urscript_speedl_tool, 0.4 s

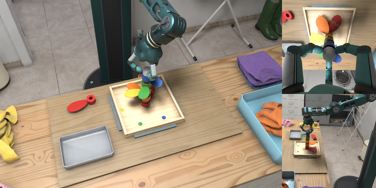R 42 733 682, 0 100 0, 98 0 -19, 34, tips 0 -26 137, 22 13 137, -22 13 136. Camera 966, 2 78 62, 100 -3 0

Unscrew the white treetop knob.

speedl(in_tool([0.000, 0.000, 0.000, 0.00, 0.00, -0.11]), a=5)
rq_move(230)
set_thumb([0.000, 0.013, 0.000])
set_index([-0.009, -0.004, 0.000])
set_middle([0.008, -0.005, 0.004])
